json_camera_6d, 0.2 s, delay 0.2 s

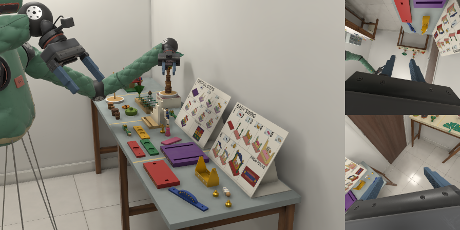R -220 -84 1061, 64 77 1, -37 32 -88, 110. L -19 -209 2013, -2 72 -69, 100 1 -1, 38. Base. Camera 867, 0 -94 -33
{"right": {"position": [-0.220, -0.084, 1.061], "rotation": [0.680, -0.552, -0.483, -0.365, 0.316, -0.875], "gripper": 0.110}, "left": {"position": [-0.019, -0.209, 2.013], "rotation": [-0.001, 0.691, 0.723, 1.000, 0.014, -0.012], "gripper": 0.038}, "base": [0.000, 0.000, 0.000]}

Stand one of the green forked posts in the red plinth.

{"right": {"position": [-0.220, -0.084, 1.061], "rotation": [0.679, -0.553, -0.483, -0.366, 0.316, -0.875], "gripper": 0.110}, "left": {"position": [-0.007, -0.206, 2.121], "rotation": [-0.064, 0.555, 0.829, 0.998, 0.034, 0.055], "gripper": 0.038}, "base": [0.000, 0.000, 0.000]}
